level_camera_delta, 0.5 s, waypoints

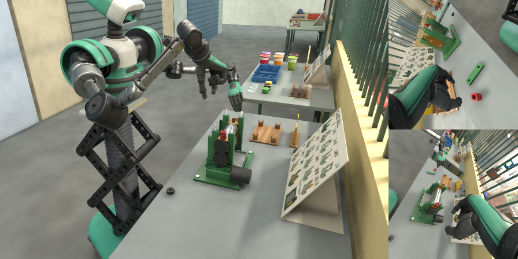R 47 312 899, 5 100 -4, 61 0 79, 21, tips 15 22 125, 15 71 125, 7 44 74, -10 40 66, -21 39 60. L 225 600 1475, 31 95 -7, 21 1 98, 26, tips 15 -18 124, 15 -73 125, 6 -44 73, -10 -40 66, -21 -39 59. Base. Camera 706, 0 44 90, 100 1 0

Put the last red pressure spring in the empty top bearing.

R490474480504505506499t500500500i500500500m500500500r500500500l500500500 L504531524499517494499t500499500i500499500m500500501r500500500l499499500
